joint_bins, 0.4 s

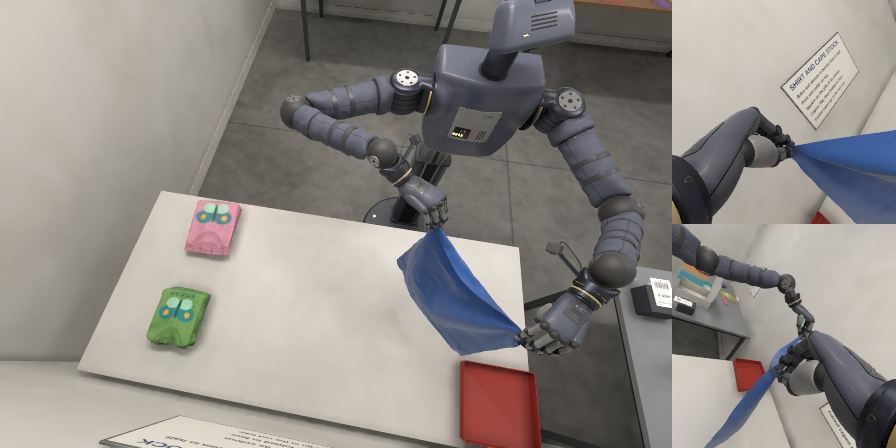R joints 89 68 -72 129 93 -38 7, 458 -105 579, 27 40 -87, 47 74 48, 0, tips 15 46 122, 21 54 125, 4 55 124, -12 51 122, -28 53 109. L joints 77 32 -54 81 67 -50 6, 720 98 578, 40 -29 -87, -70 51 -49, 0, tips 15 -42 125, 23 -52 126, 4 -50 125, -12 -47 122, -28 -49 109. Torso joints 901. Base. Camera 843 -304 1298, -41 -7 -91, -17 99 1

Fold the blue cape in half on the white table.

136 105 131 138 121 117 149 0 128 128 128 128 128 128 128 128 128 128 128 128 128 128 128 129 134 133 129 150 121 107 0 128 128 128 128 128 128 128 128 128 128 128 128 128 128 128 128 128 128 128
